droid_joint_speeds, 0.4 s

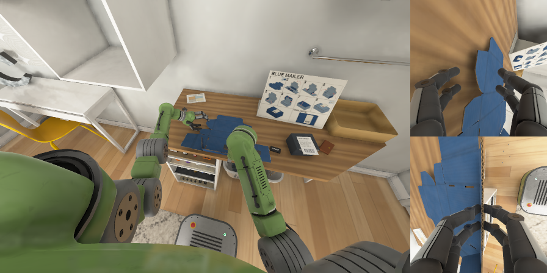R joints -30 -46 96 64 31 -121 -113, 448 -69 136, 34 1 -94, -94 -2 -34, 0, tips 19 -1 145, 18 12 145, -18 12 145, -18 -1 145. L joints 17 22 43 16 82 -90 117, 682 149 57, 39 -69 -61, 30 -53 79, 69, tips 18 43 147, 18 -42 147, -18 -43 147, -18 42 147. Torso joints 704. Base. Camera 103 -30 725, 57 17 -81, 24 -97 -3

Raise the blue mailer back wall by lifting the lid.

[-0.01, -0.01, 0.00, 0.01, 0.00, -0.01, 0.01, 1.00, 0.000, 0.000, 0.000, 0.000, 0.000, 0.000, 0.000, 0.000, 0.000, 0.000, 0.000, 0.000, -0.25, 0.04, -0.06, 0.01, -0.10, 0.27, 0.03, 0.45, 0.000, 0.000, 0.000, 0.000, 0.000, 0.000, 0.000, 0.000, 0.000, 0.000, 0.000, 0.000, 0.000, 0.000, 0.000, 0.000]
